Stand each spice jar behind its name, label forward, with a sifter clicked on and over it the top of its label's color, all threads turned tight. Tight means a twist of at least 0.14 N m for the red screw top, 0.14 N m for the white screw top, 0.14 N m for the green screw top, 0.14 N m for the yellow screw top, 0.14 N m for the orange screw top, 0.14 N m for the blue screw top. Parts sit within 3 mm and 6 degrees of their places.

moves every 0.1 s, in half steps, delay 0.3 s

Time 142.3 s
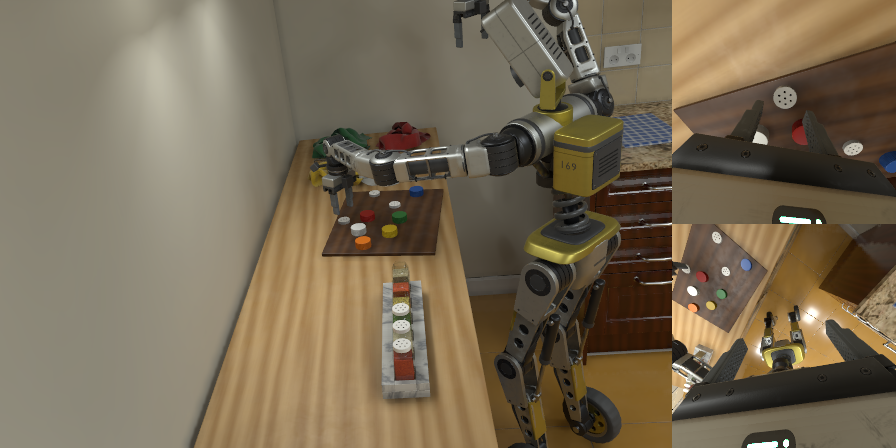C527 R592617763500600500576500565110e653597748 L478730730500600500566500575056e515672668

hold
L500502500
L498512500
L496524499
L496534499
L498534500
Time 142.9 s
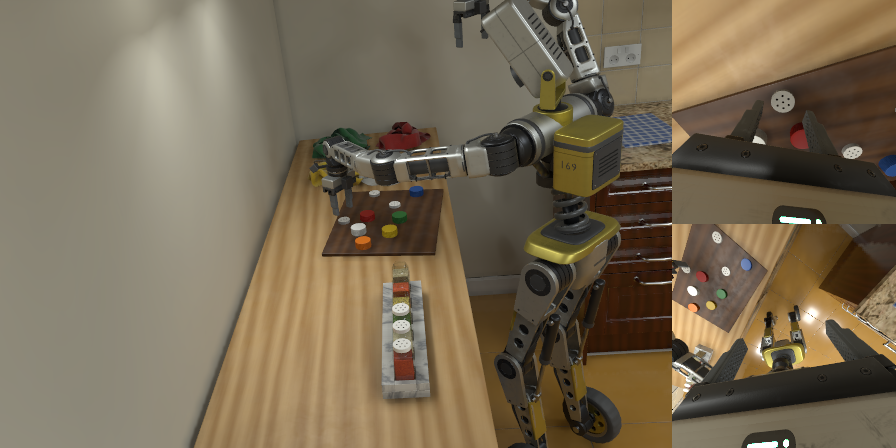C527 R592617763500600500576500565110e653597748 L478731731500600500566500575056e515672669

L500528498
L500518500
L500510500
L500506500
hold
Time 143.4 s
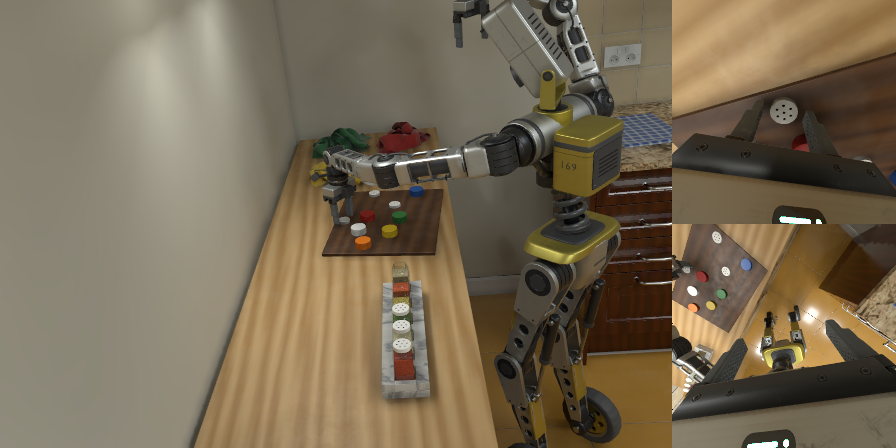C527 R592617763500600500576500565110e653597748 L477738731500600500566500575056e516676670

hold
L500500500500500500460
L500500500500500500460
L500500500500500500460
hold
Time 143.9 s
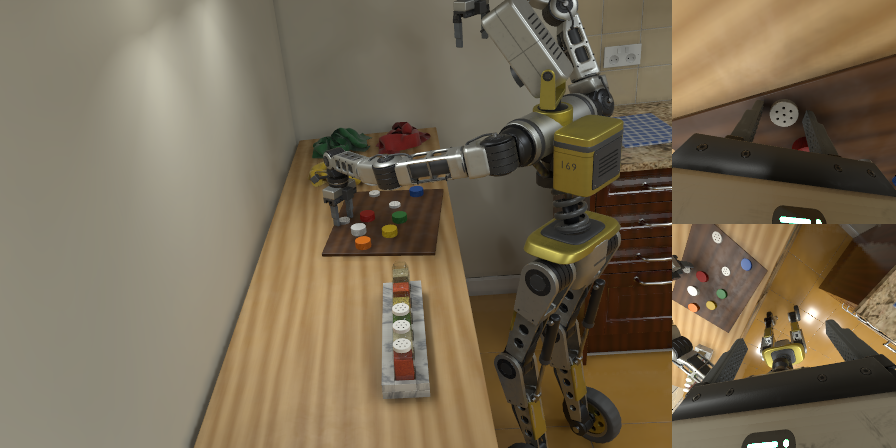C527 R592617763500600500576500565110e653597748 L477740731500600500566500575055e516676670

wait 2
L500476498
L503452494
L507444477
L514450457
L522462428
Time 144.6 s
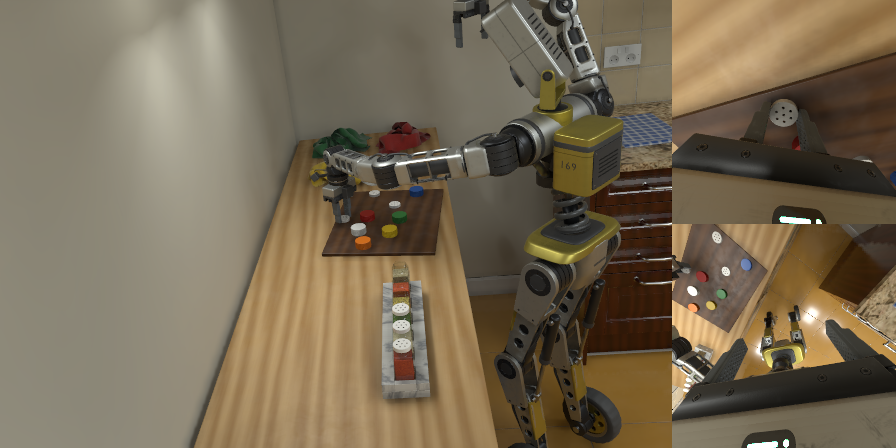C527 R592617763500600500576500565110e653597748 L477736731500600500566500575037e516675670

L529470403
L533474387
L536476382
L539476380
L537474380
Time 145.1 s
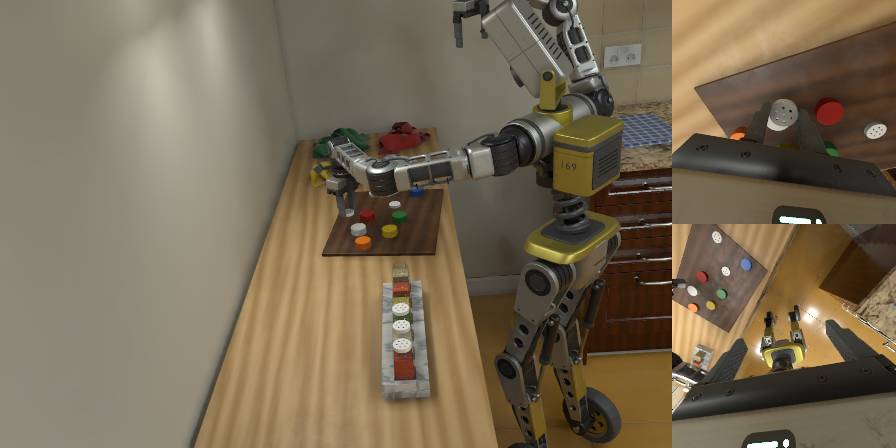C527 R592617763500600500576500565110e653597748 L483725713499600501566500575037e511671649

L537474380
L537476380
L539476380
L537474380
L537474380
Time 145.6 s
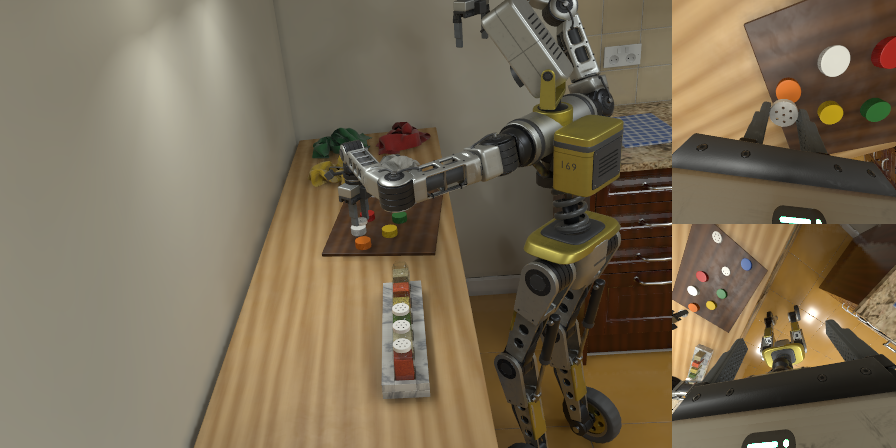C527 R592617763500600500576500565110e653597748 L493718680499600501566500575037e517666616

L537474380
L537474380e600478421
L536476382e604488431
L536482384e609490442
L534490385e605494456
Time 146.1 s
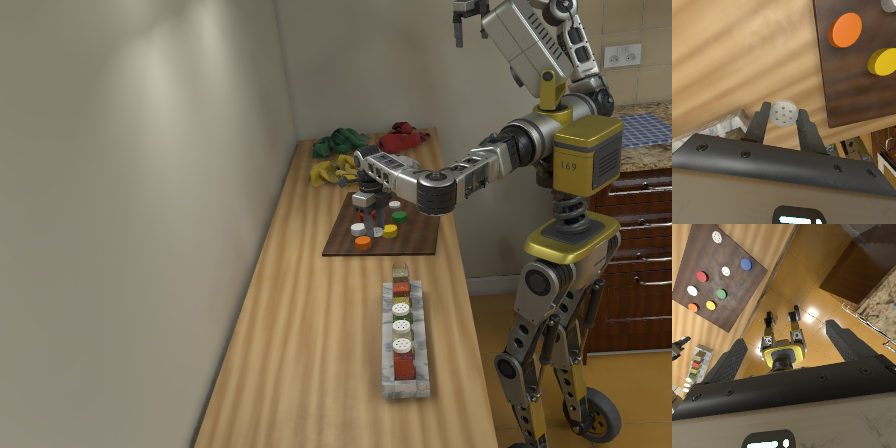C527 R592617763500600500576500565110e653597748 L503711648499600500566500575037e538658588

L530498399
L525504419
L518510442
L511514461
L505510480
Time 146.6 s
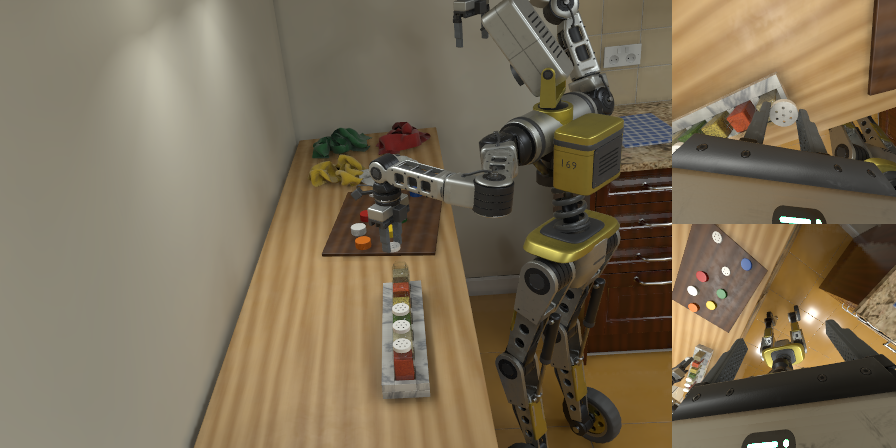C527 R592617763500600500576500565110e654596748 L512708618500600501566500575037e566656573

hold
hold
hold
L500502502
L500506502
L500510502
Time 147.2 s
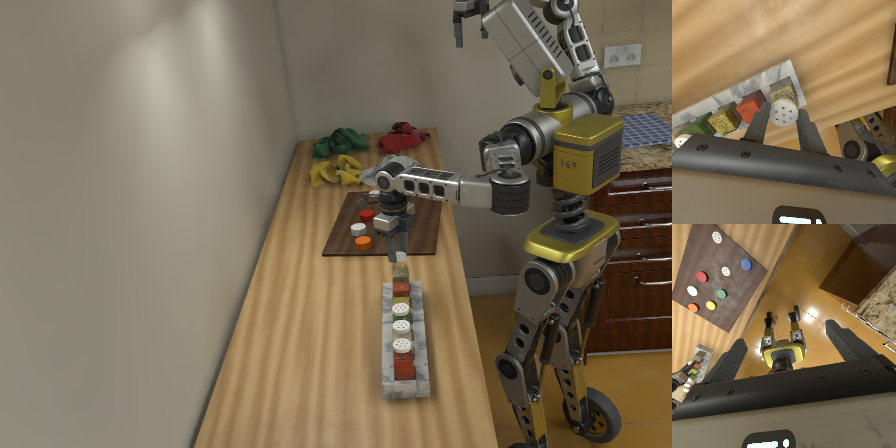C527 R592617763500600500576500565110e654596748 L514710611500600500566500575037e575655572

L500510500
L500510500
L500510500
L500510500
L500510500
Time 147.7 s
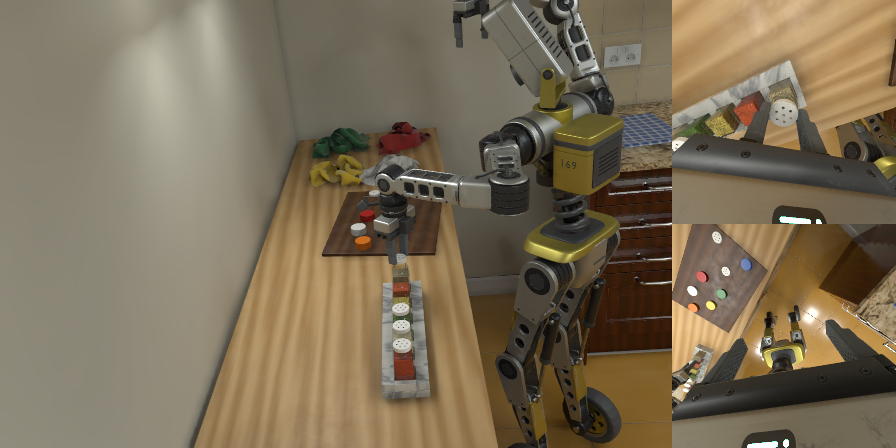C527 R592617763500600500576500565110e654596748 L514712612500600500566500575037e574655572

L500510500
L500510500e500506500
L500510500e500506500
L500510502e496506501
L500510500
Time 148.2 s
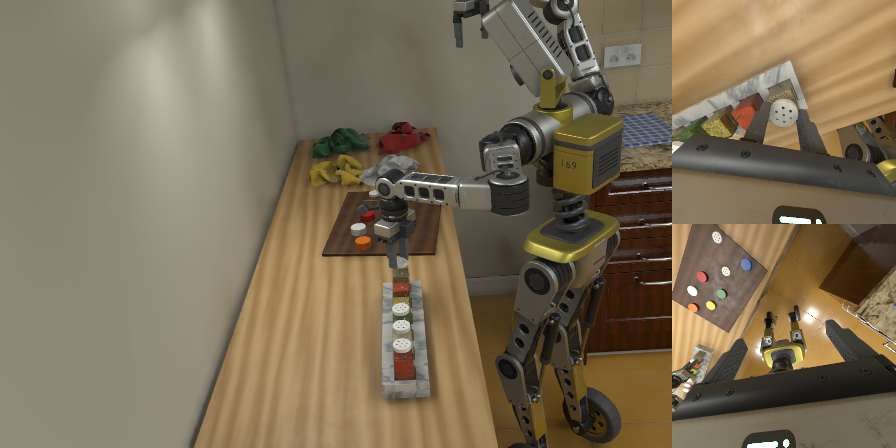C527 R592617763500600500576500565110e654596748 L514714611500600500566500575037e574655572

L500514500
L500500500
hold
hold
hold
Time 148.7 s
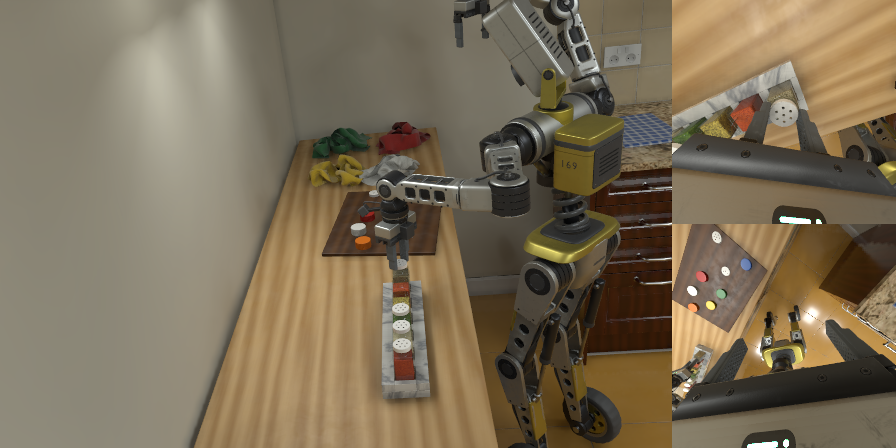C527 R593617763500600500576500565110e654596748 L514715612499600500566500575037e574656572

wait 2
L500506500
L500512500
L500518500
L500522500
L500524500
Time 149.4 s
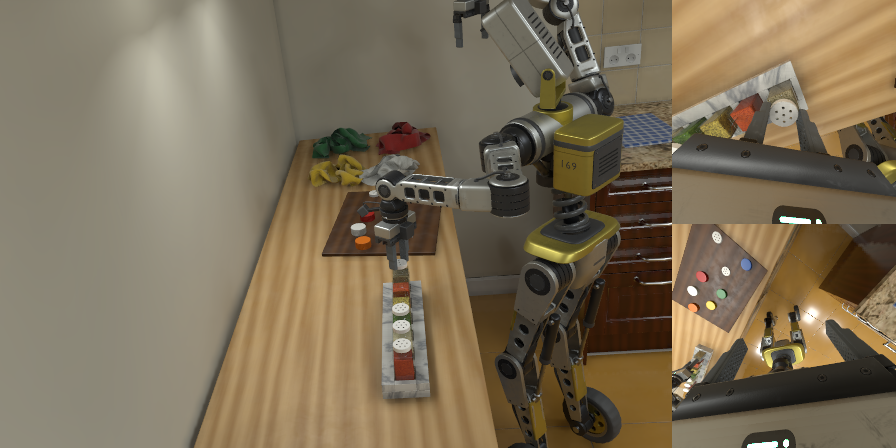C527 R592617763500600500576500565110e654596748 L514715612500600500566500575037e574656572

L500526502
hold
hold
hold
L500514502
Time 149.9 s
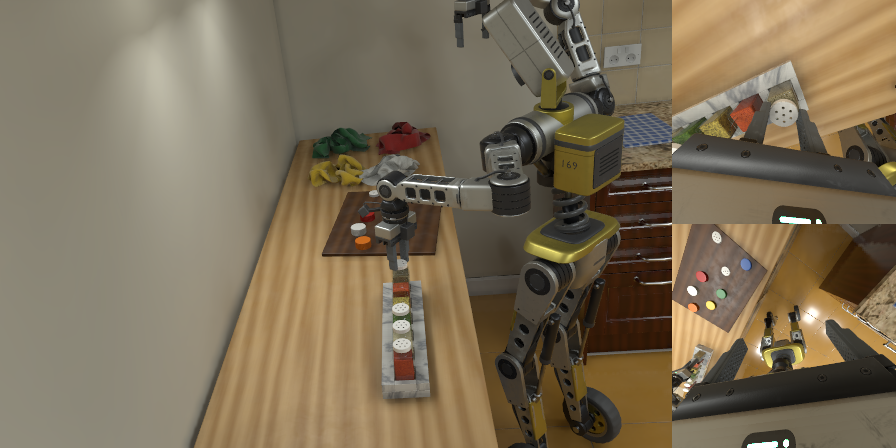C527 R593617763500600500576500565110e654596748 L514716611499600500566501575037e574656572

L500504502501500496515
L500502502
hold
L502498500
L500494500
L499476504
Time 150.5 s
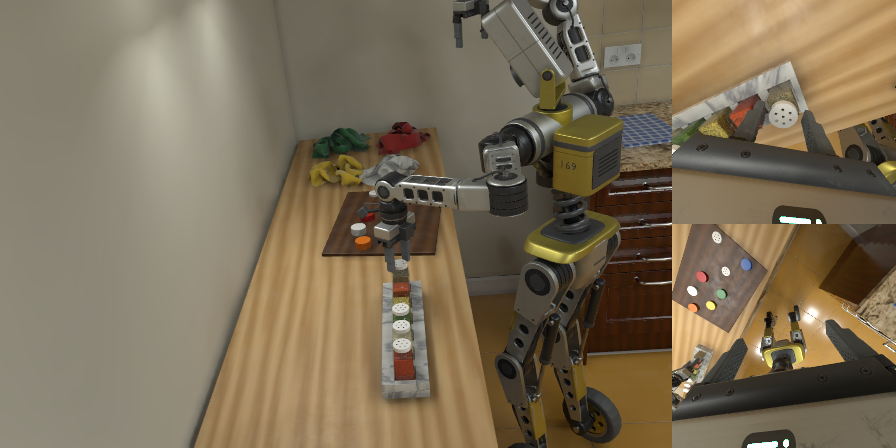C527 R592617763500600500576500565110e654597748 L514716612500600500566500575052e574656572

L499460510500500500504
L494460529e477504503
L491472551e456506508
L485490581
L484502603
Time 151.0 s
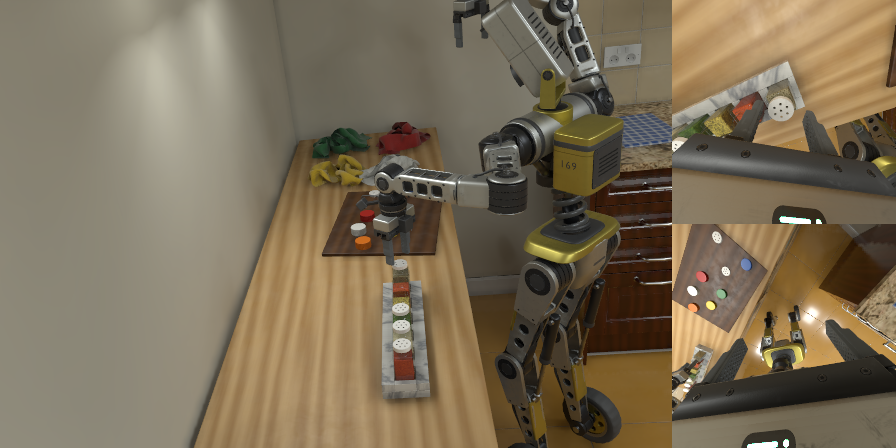C527 R592617763500600500576500565110e654596748 L514710613500600500566500576056e573655572

L484510617
L486514621
L487518623
L489520624
L493520626
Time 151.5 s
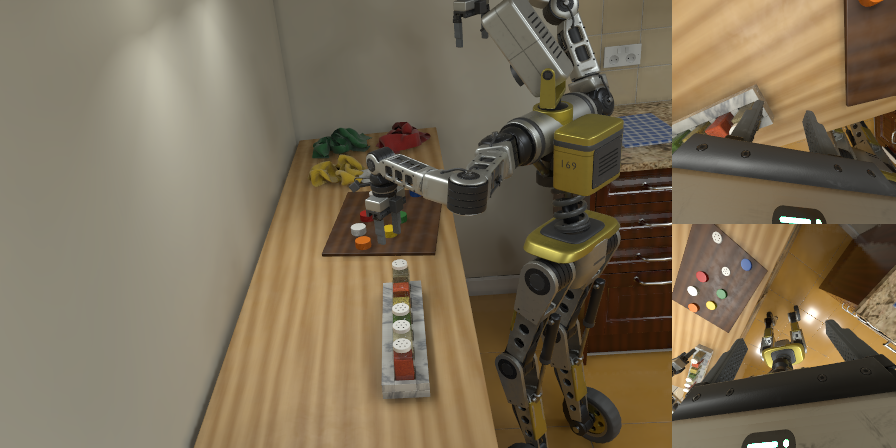C527 R592617763500600500576500565110e654596748 L510709639501600499566500575056e554655578

L497520625
L499520625
L501520625
L505520626e444522614
L509522624e458520615
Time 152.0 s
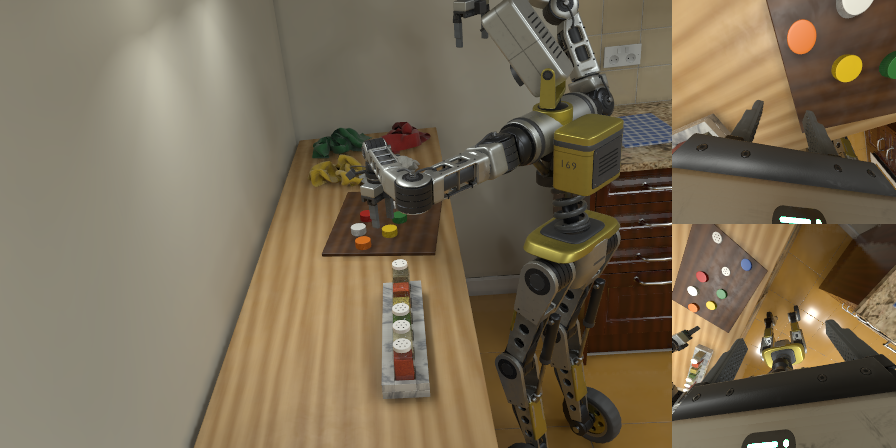C527 R592617763500600500576500565110e654596748 L508714673501600499565500576056e526662600

L511520625502500502500e470522617
L518522623e482522621
L520522622e492518620
L524522622e502514617
L526522619
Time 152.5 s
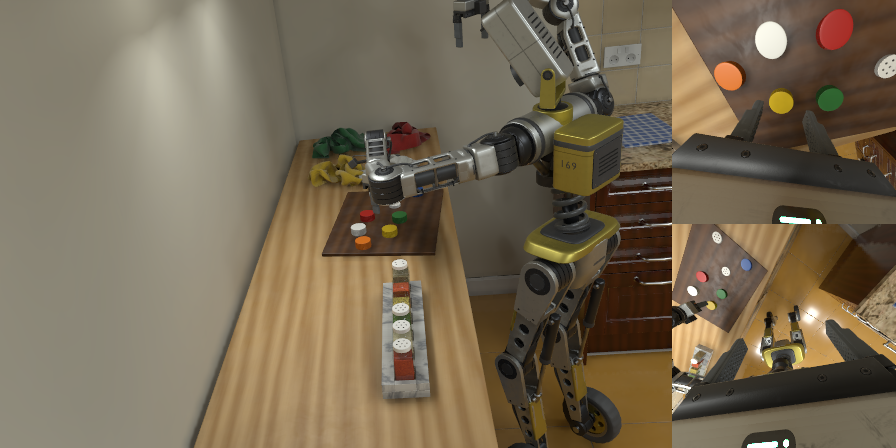C527 R592617763500600500576500565110e654596748 L510720707500600499565500576056e512669632

L527522613
L525522596
L524520578
L517522555
L510522534
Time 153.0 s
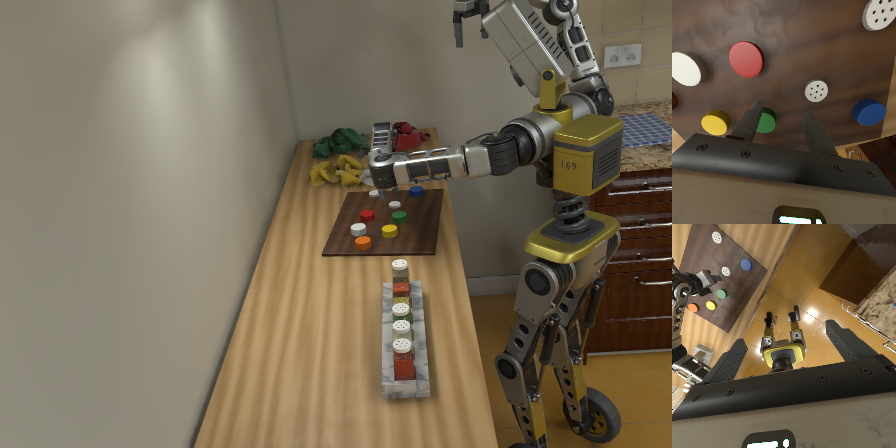C527 R592617763500600500576500565110e654596748 L517726739500600499565500576056e514673664

L504514517
hold
hold
hold
L500512498
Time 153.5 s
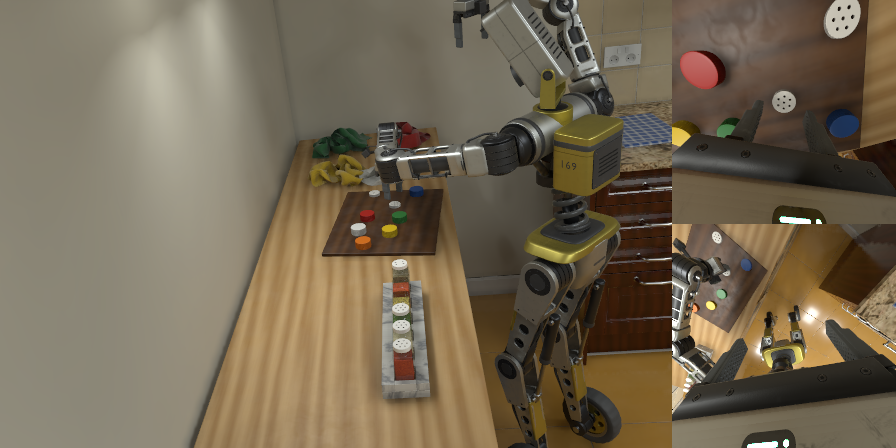C527 R592617763500600500576500565110e654596748 L520730750500600500565500576056e519675677

L500526498
L500534498
L500534500
L500526500
L500518500
L500512500
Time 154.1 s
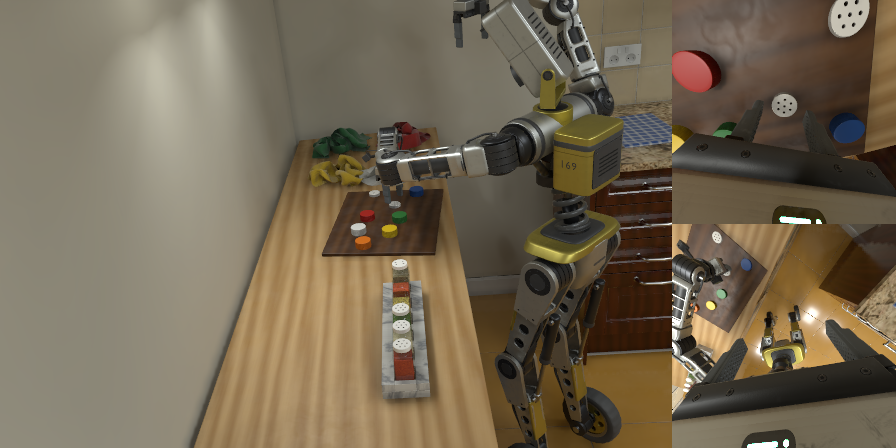C527 R592617763500600500576500565110e654597748 L521735749500600500565500576056e519677677

hold
L500502500
L500500500500500500460
L500500500500500500460
L500500500500500500460
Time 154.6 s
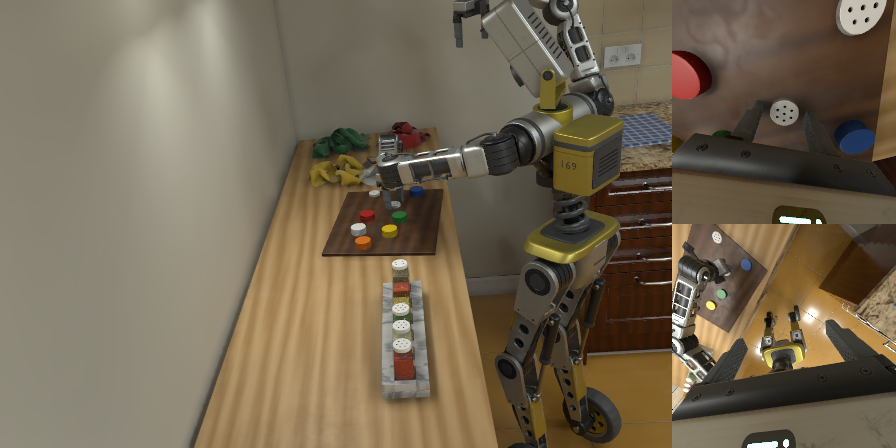C527 R592617763500600500576500565110e654597748 L521739749500600500565500576056e520679677

L500500500500500500490
L500500500500500500490
L500500500500500500490
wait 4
L499476496
L496454485
L493448465
L486454438
